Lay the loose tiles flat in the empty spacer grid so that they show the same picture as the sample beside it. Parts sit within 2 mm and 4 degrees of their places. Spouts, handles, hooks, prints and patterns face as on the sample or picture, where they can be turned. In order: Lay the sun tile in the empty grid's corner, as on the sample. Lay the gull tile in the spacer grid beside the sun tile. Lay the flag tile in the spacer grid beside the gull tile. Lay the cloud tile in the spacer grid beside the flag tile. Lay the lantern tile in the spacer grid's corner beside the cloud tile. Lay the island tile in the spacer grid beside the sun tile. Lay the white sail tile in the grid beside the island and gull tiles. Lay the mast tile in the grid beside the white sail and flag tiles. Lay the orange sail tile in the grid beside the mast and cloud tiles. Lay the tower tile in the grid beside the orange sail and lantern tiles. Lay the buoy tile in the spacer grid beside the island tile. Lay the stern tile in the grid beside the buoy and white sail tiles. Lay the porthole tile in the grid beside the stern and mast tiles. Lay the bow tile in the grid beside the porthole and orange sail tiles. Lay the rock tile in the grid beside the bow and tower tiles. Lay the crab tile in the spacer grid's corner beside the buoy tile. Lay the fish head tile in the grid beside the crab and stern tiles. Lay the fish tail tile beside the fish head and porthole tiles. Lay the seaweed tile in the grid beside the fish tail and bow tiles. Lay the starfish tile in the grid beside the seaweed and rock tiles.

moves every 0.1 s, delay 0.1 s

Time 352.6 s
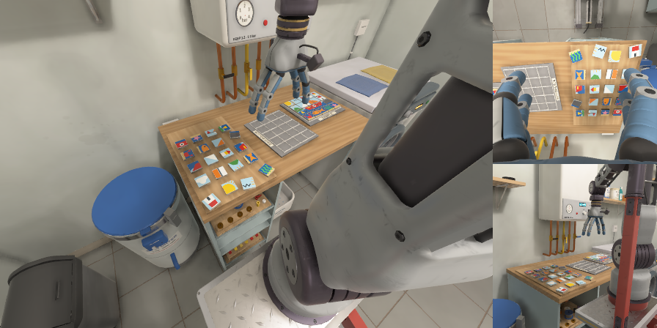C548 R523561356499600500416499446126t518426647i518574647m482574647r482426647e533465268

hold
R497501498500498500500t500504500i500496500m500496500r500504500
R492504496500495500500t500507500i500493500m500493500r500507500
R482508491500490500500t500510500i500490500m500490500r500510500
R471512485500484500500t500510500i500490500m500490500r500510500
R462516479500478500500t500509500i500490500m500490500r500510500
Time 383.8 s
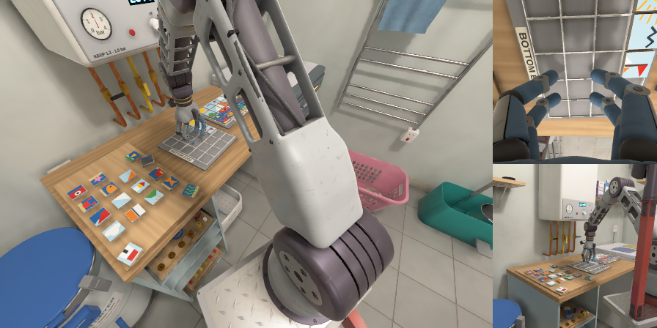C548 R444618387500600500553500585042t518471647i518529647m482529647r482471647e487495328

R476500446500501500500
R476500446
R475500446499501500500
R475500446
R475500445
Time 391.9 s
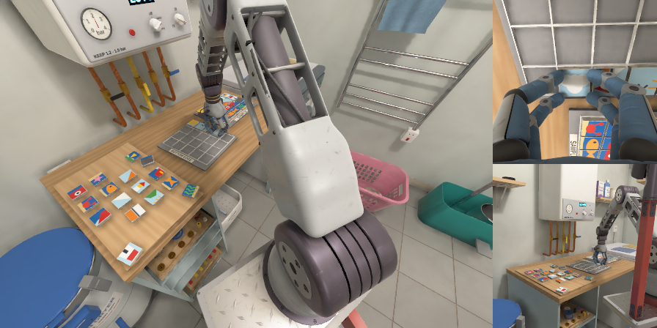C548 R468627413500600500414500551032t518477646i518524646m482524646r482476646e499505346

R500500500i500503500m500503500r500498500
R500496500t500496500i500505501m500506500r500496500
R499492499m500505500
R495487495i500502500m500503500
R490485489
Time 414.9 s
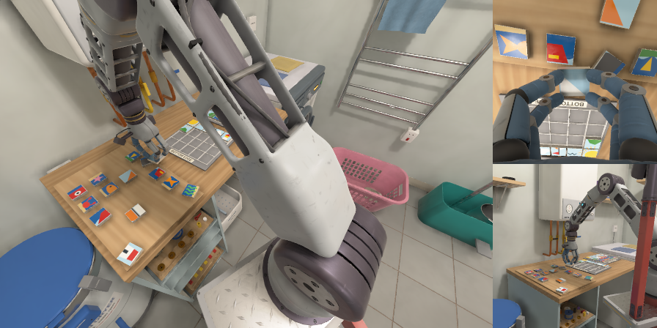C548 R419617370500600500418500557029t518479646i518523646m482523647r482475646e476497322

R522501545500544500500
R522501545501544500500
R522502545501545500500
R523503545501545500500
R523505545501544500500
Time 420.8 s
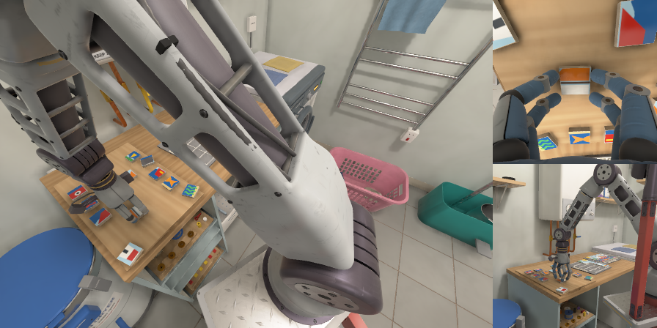C548 R414627313500600500421500561039t518473646i518527646m482527646r482473646e469490294

Rm500502501
Rt500499501i500501501m500502501
Rt500504501i500497501
hold
Rt500505500i500496500
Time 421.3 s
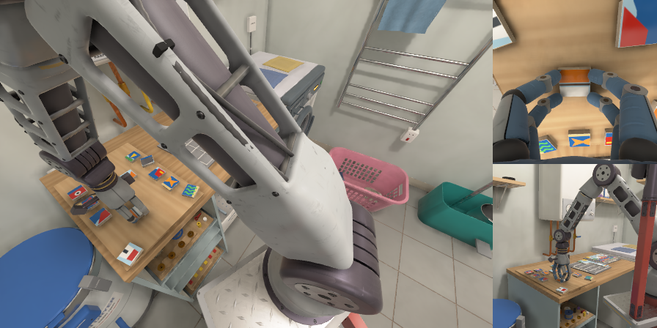C548 R414627313500600500421500561034t518475647i518525647m482525646r482473646e468490294

Rt500507499i500495500
Rt500506499i500494500
hold
Rt500501500i500494500
Rt500505499i500492498m500494499r500506499
Rt500510497i500486496m500487497r500512497
Rt500513495i500482493m500483495r500517495
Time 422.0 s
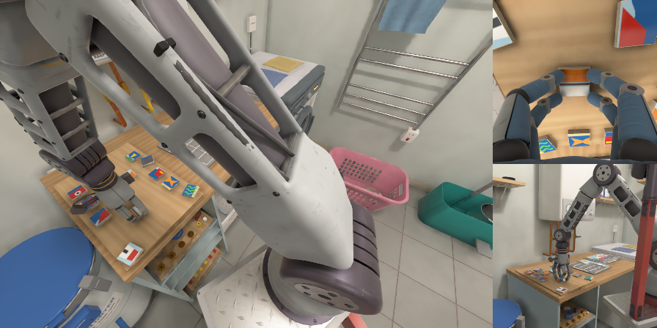C548 R414627313500600500421500561028t518479647i518523647m482523646r482475646e469490294

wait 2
R501497500
R501491501
R502484506500497500500
R505481513500493500500
R510483525500487500500
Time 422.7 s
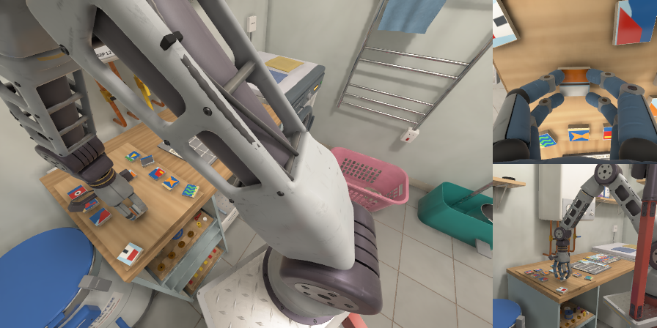C548 R415622315500600500419500558028t518479647i518523647m482523646r482476646e473487294

R514486536500482500500
R517491546500477499500
R519495552500474499500
R520498554500472500500
R521499554500472500500
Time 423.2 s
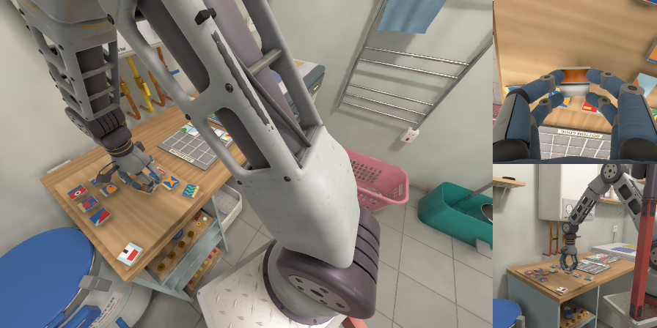C548 R424617338500600500402500522028t518479647i518523647m482523646r482476646e480486305

R521500554500472499500
R521500554500472499500
R521500553501472500500
R521501554501472500500
R521501554500472500500
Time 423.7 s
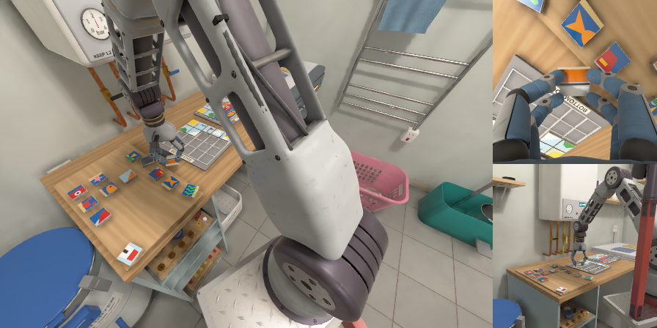C548 R434617365500600500403500475028t518479647i518523647m482523646r482476646e484490318

R521502554500472500500
R521503553501472500500
R520506552501473499500
R518508548500475499500
R516510541500479500500
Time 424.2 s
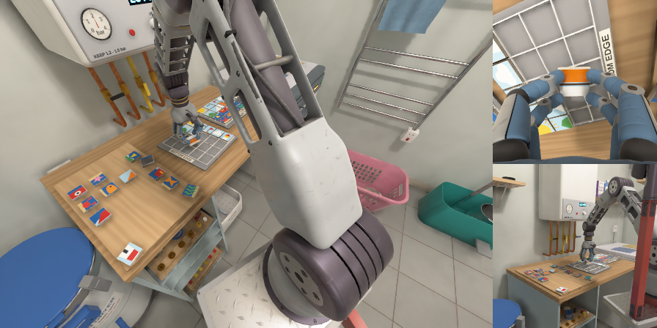C548 R445618394500600500429500430028t518479647i518523647m482523646r482476646e488498334

R511509529501485500500
R506507517501491500500
R503503508501495500500
hold
hold
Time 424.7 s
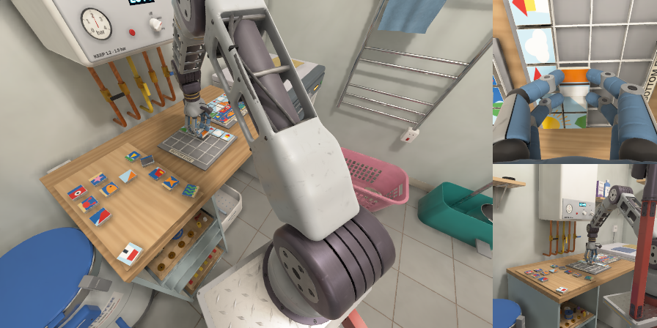C548 R450622408500600500449500414028t518479647i518523647m482523646r482476646e490506342

hold
hold
hold
R500505499500501500500
R499510499
R499511500
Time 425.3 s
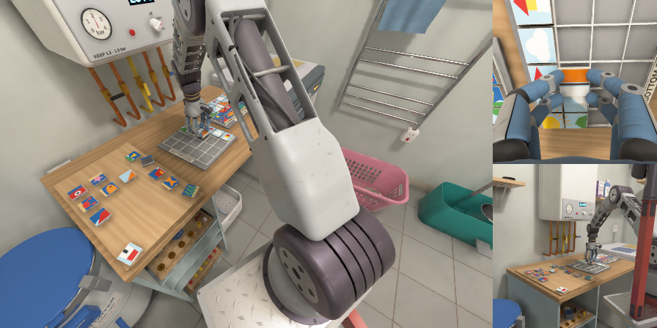C548 R450624408500600500448500414028t518479647i518523647m482523646r482476646e489507343

R500508500
hold
hold
R500501500
hold
Rm500485495
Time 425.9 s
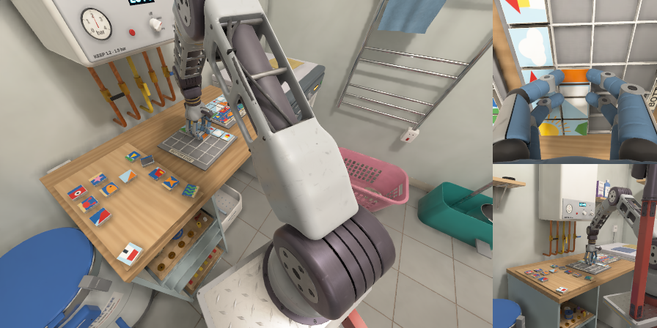C548 R450627408500600500448500414028t518479647i518523647m482523646r482476646e489508343

Rt500509497i500487496m500489497r500511497
Rt500501499i500496498m500496499r500504499
Rt500496499i500502499m500502500r500499500
Rt500495500i500503500r500499501
Ri500503500m500503500
R500499500r500498500
R500496500t500495500i500504500m500504500r500496500
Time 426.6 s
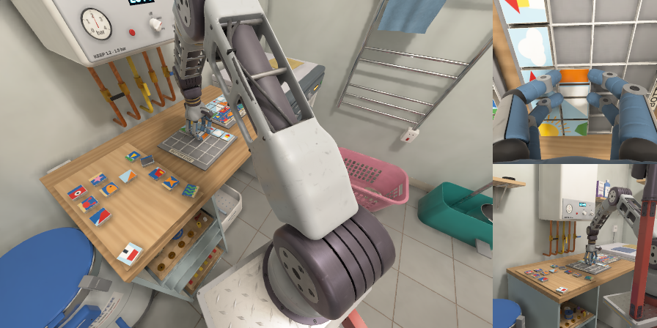C548 R450627408500600500448500414035t518475647i518526646m482525646r482475647e489508343

R499492499t500496500
R495487495
R490485490
R479486480500501500500
R469490470500502500500
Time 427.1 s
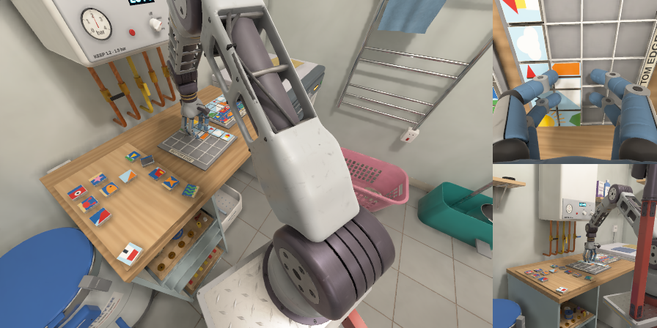C548 R447621405500600500448500415042t518471647i518529647m482528646r482471647e489505341

R461493462500502500500
R457496458
R454498456499502500500
R454499456
R455501456500502500500
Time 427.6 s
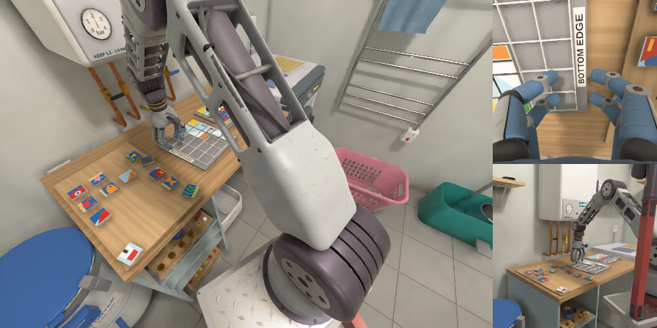C548 R422618380500600500445500417042t518471647i518529647m482529646r482471647e476501327

R455502456500502501500
R454503456500502501500
R455505457500502500500
R459507460500502500500
R465508467
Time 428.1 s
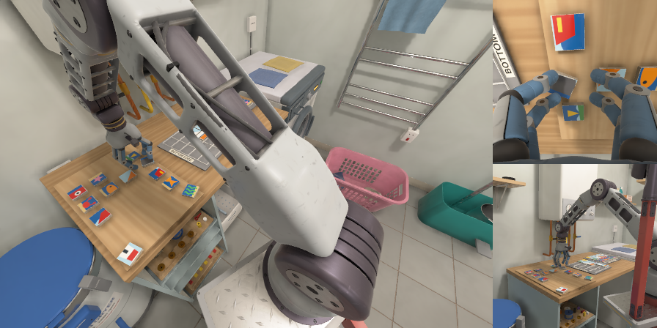C548 R400620359501600501442501419042t518471647i518529647m482529646r482471647e466503317

R476507477499501501500
R486506486
R494502493
R498501498
hold
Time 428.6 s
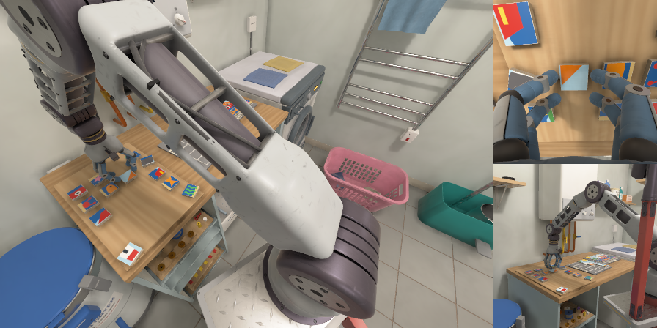C548 R390623349500600500441500419042t518471647i518529647m482529646r482471647e459507312

hold
R500506500500501500500
R501511500t500502500i500498500m500499500r500502500
R501512500t500503499i500496499m500497499r500504499
R500508500t500507498i500491498m500491498r500509498
R500505500t500501500i500499500m500500501r500501500
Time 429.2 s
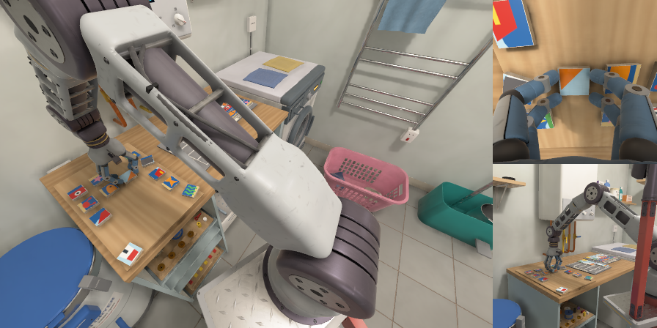C548 R391627349500600500440500420035t518474646i518525646m482526645r482475646e458509313

Ri500502501m500501501r500498501
Rt500499501i500501501
Rt500503501i500497501r500498501
Rt500504500
Rt500505500i500495500
Rt500506500i500494500
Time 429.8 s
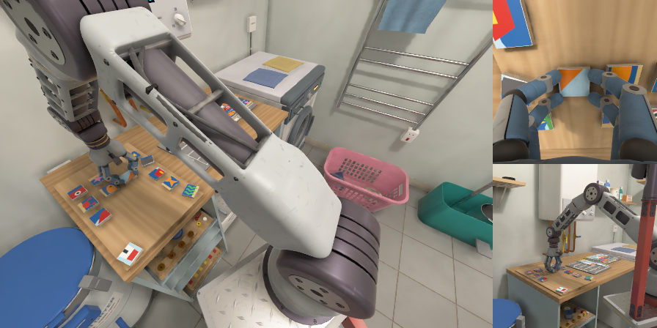C548 R391627349500600500440500420033t518476647i518525647m482526646r482474646e457509313

hold
Rt500503499i500493498m500494499r500506499
Rt500508497i500487496m500488497r500513497
Rt500511495i500482493m500483495r500518494
hold
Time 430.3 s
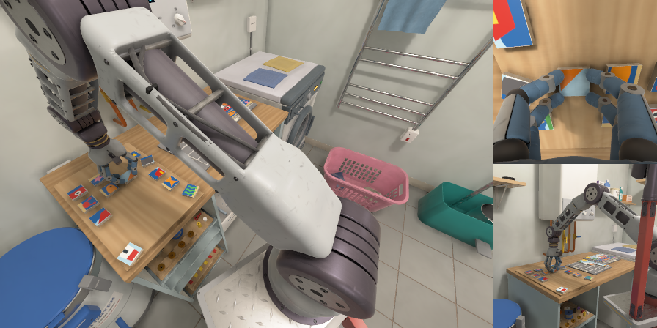C548 R391627349500600500440500420028t518478646i518523647m482523646r482476646e457509313

hold
R500497500
R501491501500501500500
R505484503500505500500
R510480507500512500500
R519482514501523500500
R527486520501533500500
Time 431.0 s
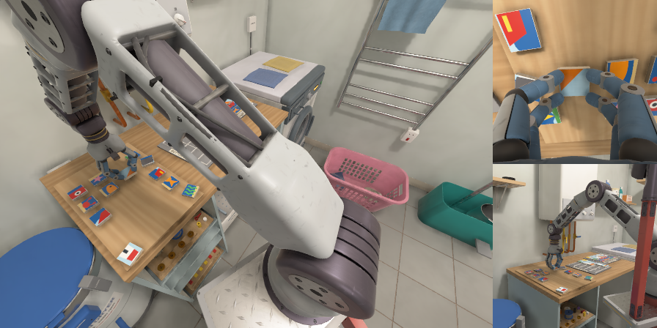C548 R394620352500600500430500429028t518478646i518523647m482523646r482476646e462504313

R534491525500542500500
R539495528500548500500
R541498529500550500500
R541499529500550500500
R541500530500550500500
